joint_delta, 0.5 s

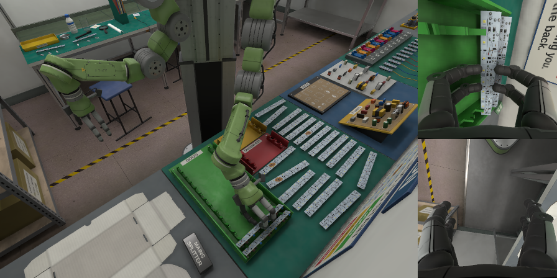R joints 55 -32 71 75 118 151 15, 278 -475 152, 0 0 -100, 67 74 0, 126, tips 18 -74 147, 18 74 147, -18 74 147, -18 -74 147. L joints -23 22 0 62 116 74 51, 657 125 28, 60 42 -68, 55 41 73, 18, tips 18 18 130, 18 -16 130, -18 -16 130, -18 17 130. Torso joints 762. Base. Camera 914 -38 736, -67 1 -74, 7 100 -4

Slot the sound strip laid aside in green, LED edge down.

L498501498497499499504503t500503500i500498500m500498500r500503500 B500500500
